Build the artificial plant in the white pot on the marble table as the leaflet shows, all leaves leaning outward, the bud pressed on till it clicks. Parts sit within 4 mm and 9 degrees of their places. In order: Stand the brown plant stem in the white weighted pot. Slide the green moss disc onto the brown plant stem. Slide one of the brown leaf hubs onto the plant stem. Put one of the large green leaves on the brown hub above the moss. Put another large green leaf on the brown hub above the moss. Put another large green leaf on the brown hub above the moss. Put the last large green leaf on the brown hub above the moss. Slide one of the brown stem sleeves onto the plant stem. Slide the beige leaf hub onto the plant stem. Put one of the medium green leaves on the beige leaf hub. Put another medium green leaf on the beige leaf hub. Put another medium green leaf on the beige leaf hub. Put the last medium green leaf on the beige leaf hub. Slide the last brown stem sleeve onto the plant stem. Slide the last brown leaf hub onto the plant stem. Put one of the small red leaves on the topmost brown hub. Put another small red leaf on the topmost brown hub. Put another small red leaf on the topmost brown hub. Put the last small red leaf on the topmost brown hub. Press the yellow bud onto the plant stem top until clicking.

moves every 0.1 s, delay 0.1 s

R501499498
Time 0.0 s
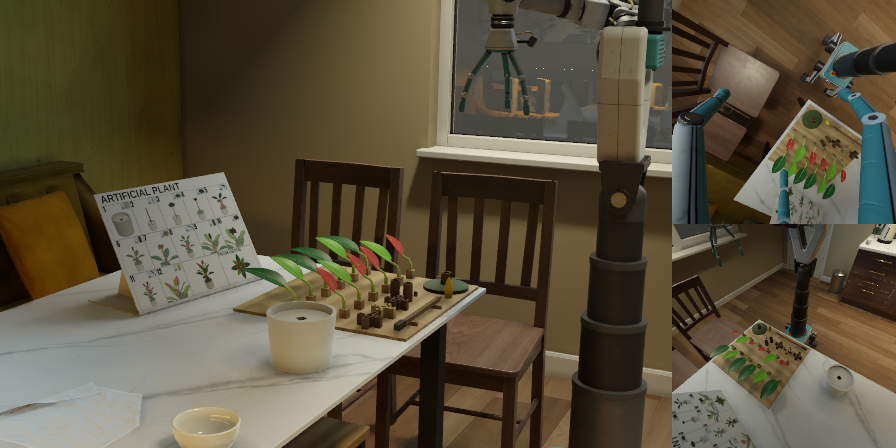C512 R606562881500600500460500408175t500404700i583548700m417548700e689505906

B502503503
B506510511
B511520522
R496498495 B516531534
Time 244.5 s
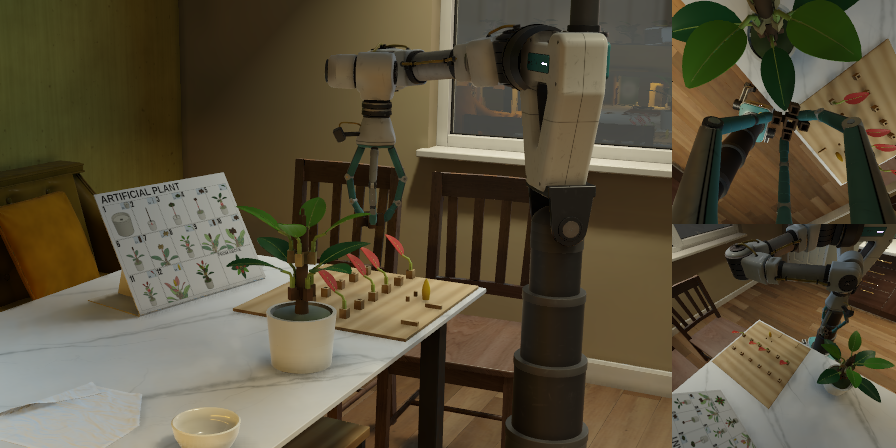C512 R518599729499600499506501600041t500474699i525514699m477513699e525532815

R458460461500484500500e470482465
R455463463500483501500
R453465466500483501500
R455473471500485501500i490495497m509497498
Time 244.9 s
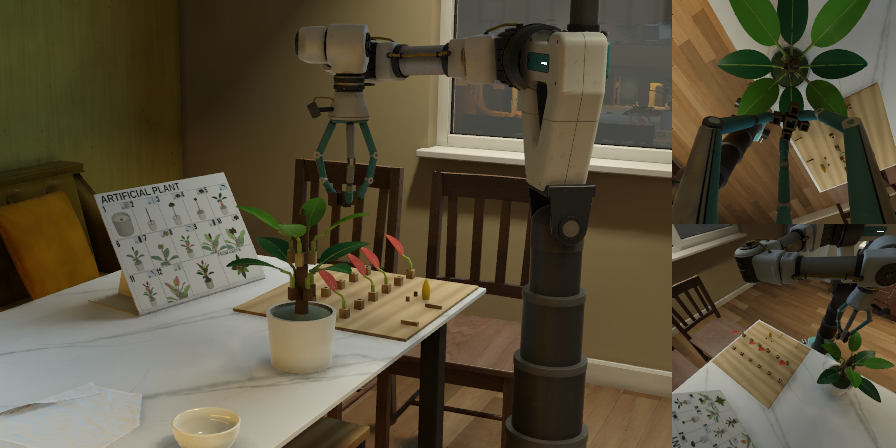C512 R503586716499600499487501599041t500474699i525514699m477513699e514526801

R459480476500487501500
R468494484499490501500
R478505491499493501500
R490515498
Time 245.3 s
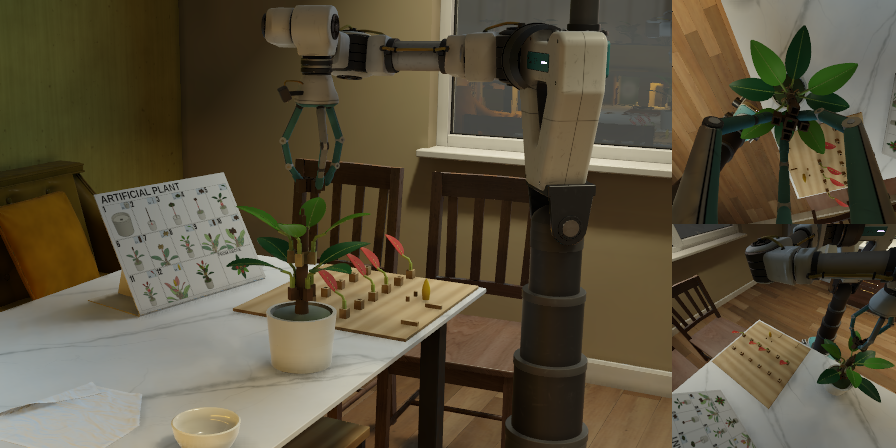C512 R489580708500600499472501596041t500474699i524514699m477513699e510525794

R499518502
R504515502
R504509502500500501500
R503503500
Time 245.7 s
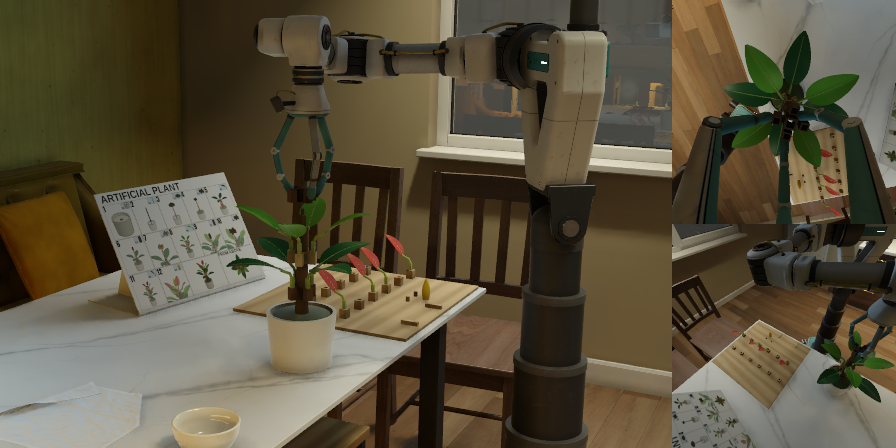C512 R488586709499600498470502595041t500474699i524514699m477513699e510527795

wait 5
R502499499
hold
hold
R501500500
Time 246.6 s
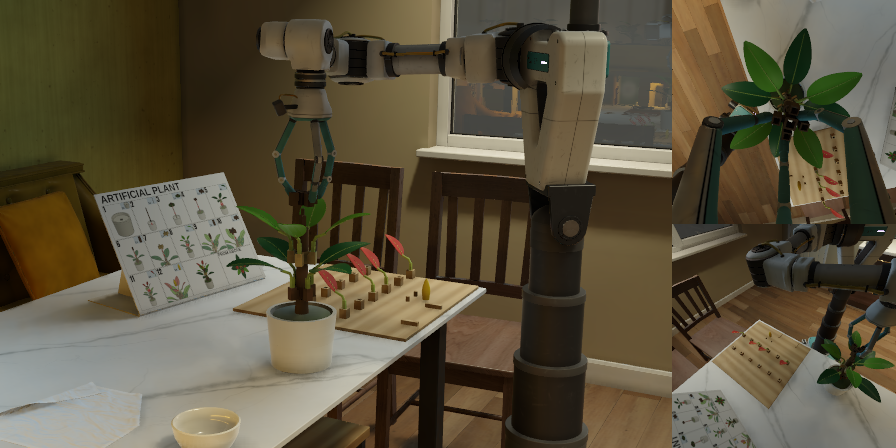C512 R488587709499600498470502595041t500474699i524514699m477513699e511527795

R501502501500500499500
R501504502500501499500
R501505502m510498498
R501506500
R501506499
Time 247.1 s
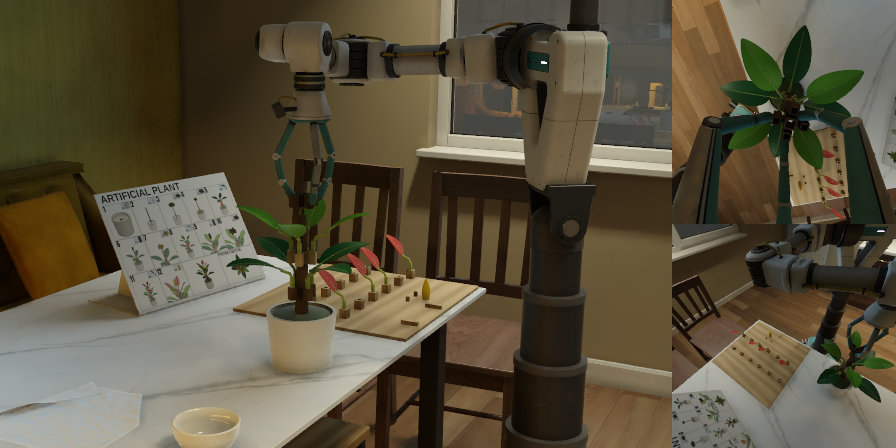C512 R488588710500600498471502596041t500475699i525514699m477514699e511528796

R501506499
R501506499
R501506499
R502506499
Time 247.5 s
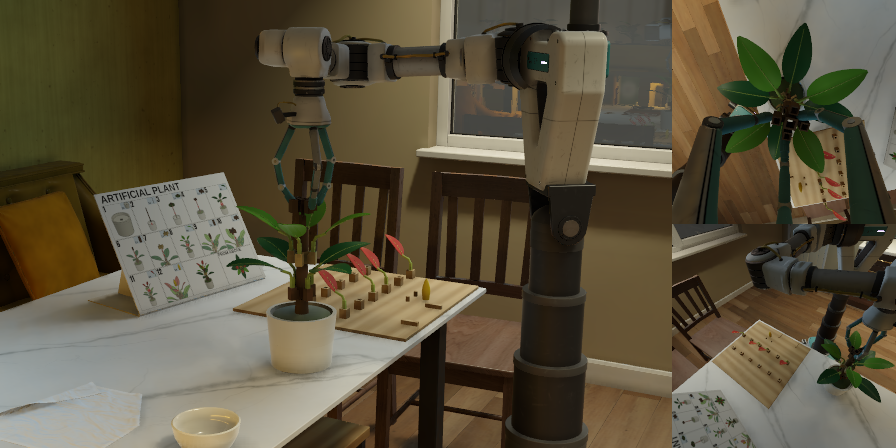C512 R488591710500600498471502596041t500475699i525514699m478514699e511529796

R502506498
R502506499
R501505499
R501503499
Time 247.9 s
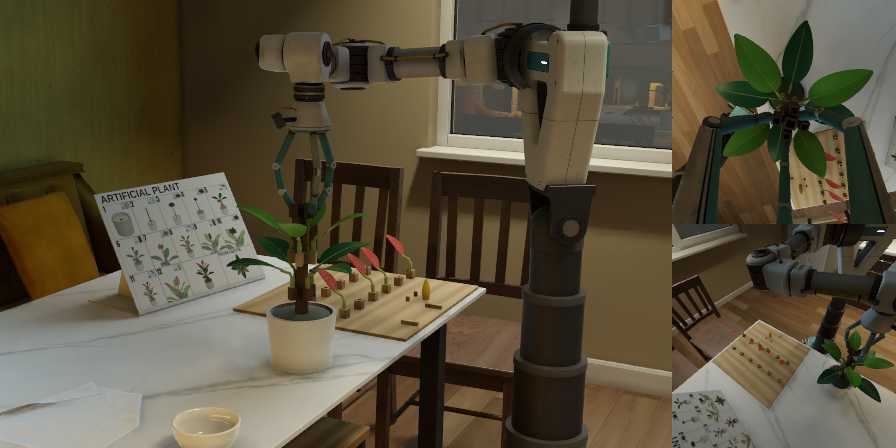C512 R488593710500600498471502596041t500475699i525514699m478514699e511531796

hold
hold
hold
R501504499
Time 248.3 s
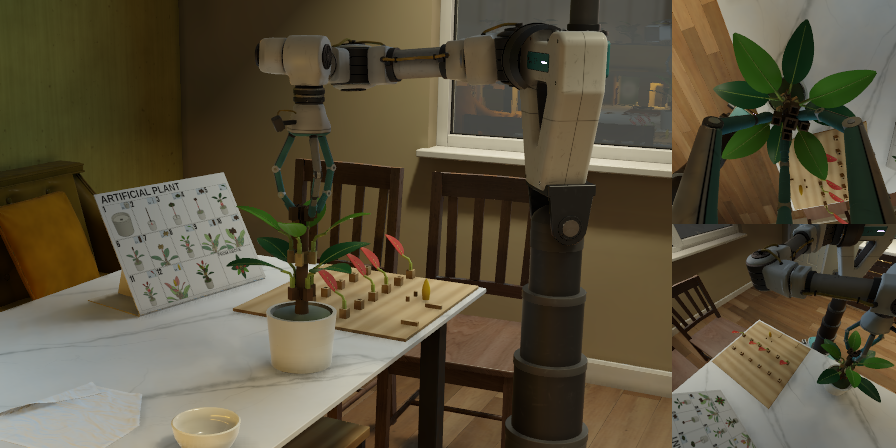C512 R488594710500600498471502596041t500475699i525514699m478514699e511531796

R501509498499500500500
R501512498
R501510498
R502506499
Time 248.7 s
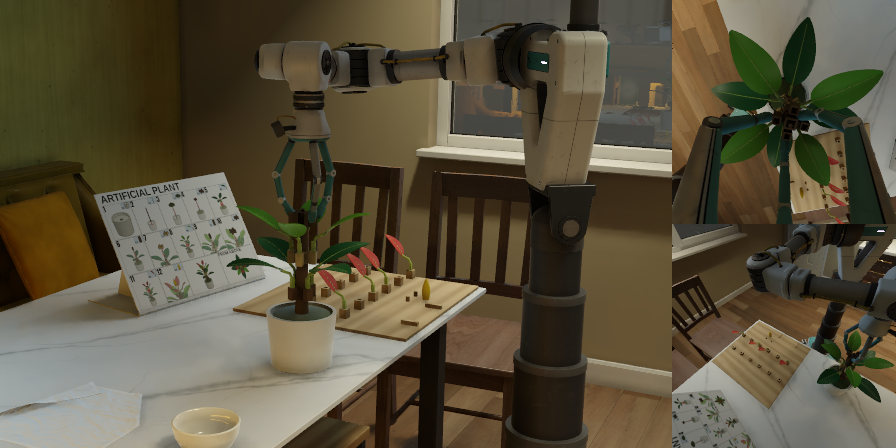C512 R488598709500600497471503596041t500475699i525514699m478514699e512533796

hold
R502500499
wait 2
Rt500502500i494498499m505498499
Rt500501500i500500501m500500501
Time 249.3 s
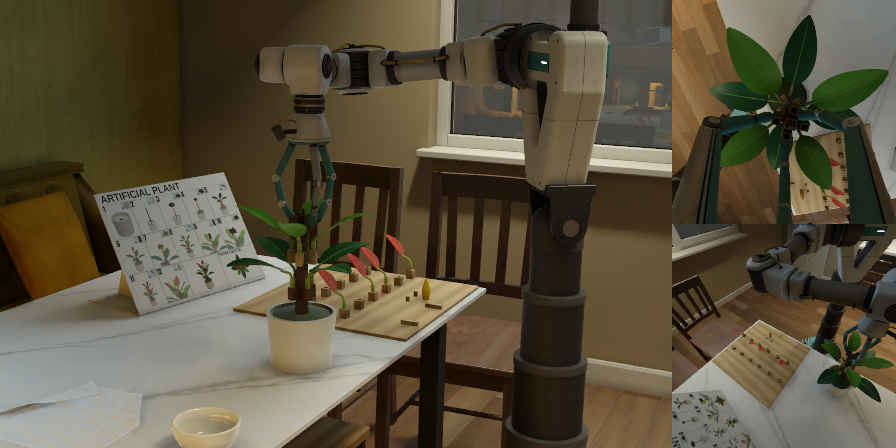C512 R488598709500600497471503596041t500475699i525514699m478514699e512533796

Rt500499500i501500500m499501500
Rt500498500i501501500m499501500
Rt500497499i502501499m498501499
Rt500497500m498502500
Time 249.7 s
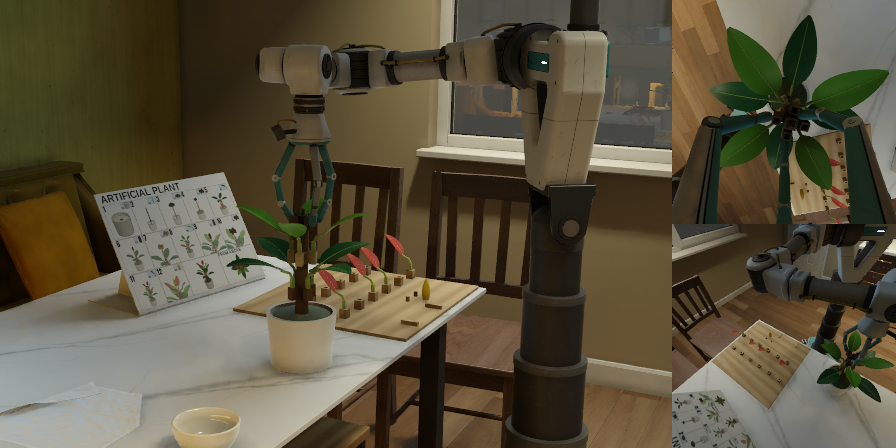C512 R488598709500600497471503596045t500472699i527515699m476515700e512533796

R501499499t500495500i504502500m495503500
Rt500495501i502502501m496502500
hold
hold
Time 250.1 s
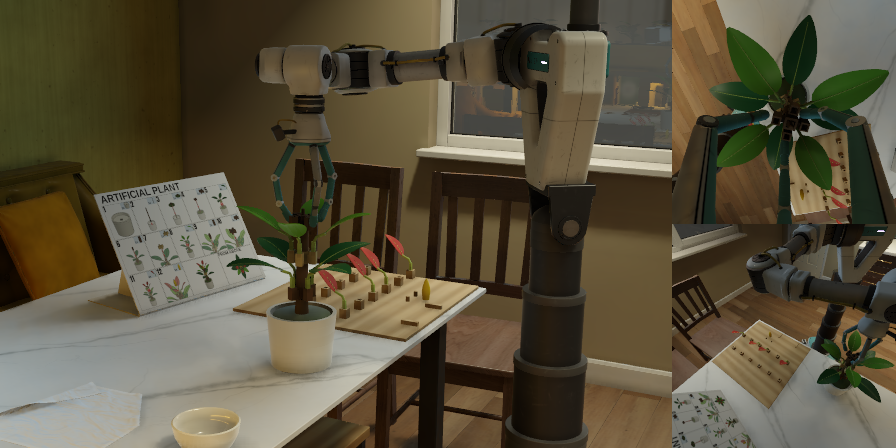C512 R488598709500600497471503596055t500466700i530517700m471518699e512533796

R501495499
R501488499
R501481499m499499500
R501477499
R503478500
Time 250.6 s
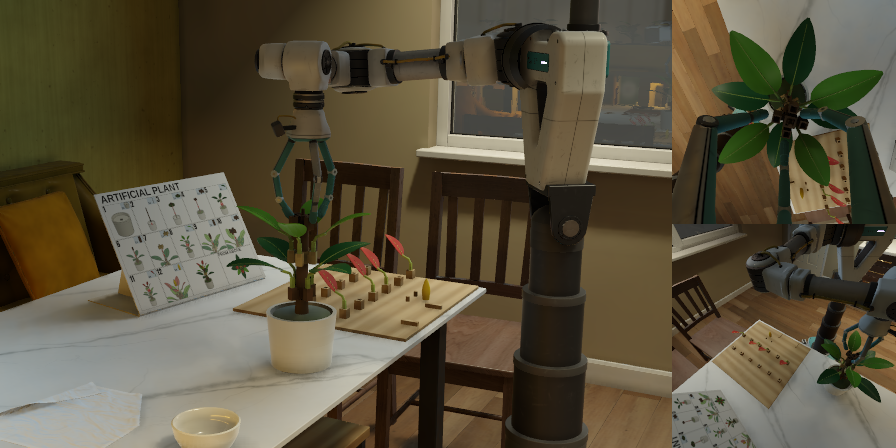C512 R488596709500600497471503596055t500466700i530517700m471517699e512532796

R507482503
R514488507501499500500t500506500i495497500m505497500
R522493514501498499500t500511500i490494500m510495500
R532499522501497499500t500512500i489493500m511494500
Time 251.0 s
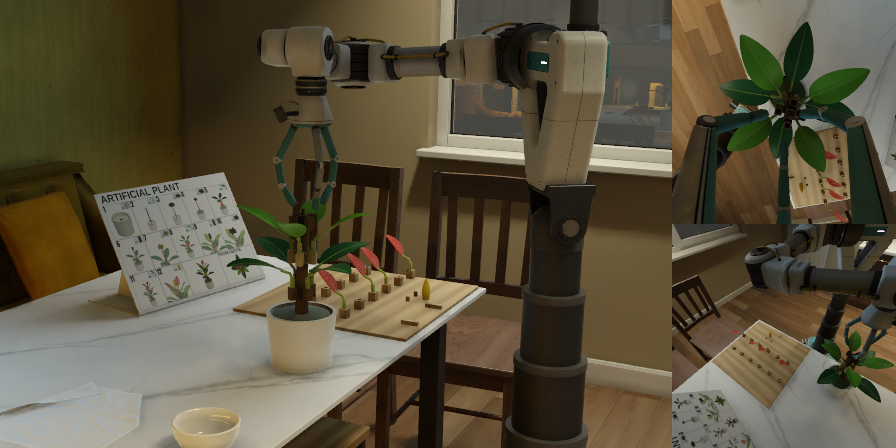C512 R491589711500600497471503596049t500470700i527516700m473515699e513529799

R541505530502496498500t500512500i489493500m511494500
R546510536502496497500t500502499i497498499m502499499e526501538
R546514540503496497500t500506498i492495497m507496498e530501541
R542517543502496497500t500504500i496498500m503498500e535504541
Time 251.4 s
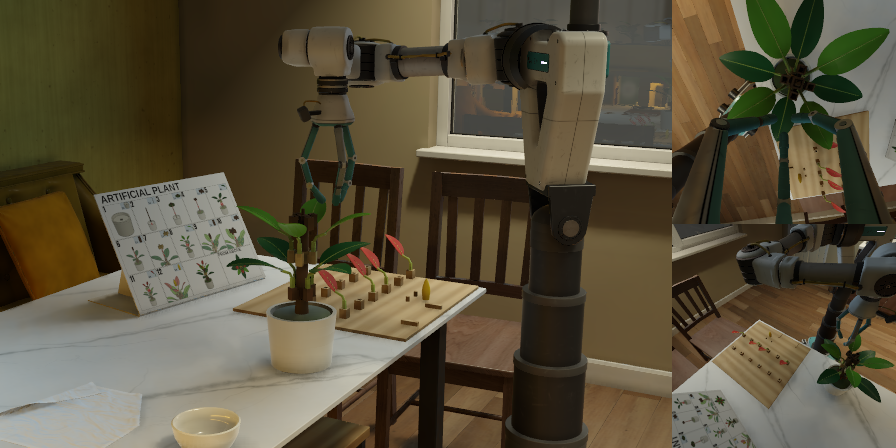C512 R504591722502600499466502594026t500481699i516509699m483510699e520530810

R539520546503496497500t500503501i497499501m502499501e540507544
R535523550503495497500t500497501i502502501m498501501e546507545
R530525554503495497500t500503499i495497498m506497498e552503546
R524528557502495497500t500502500i500499500m502499500e558499545
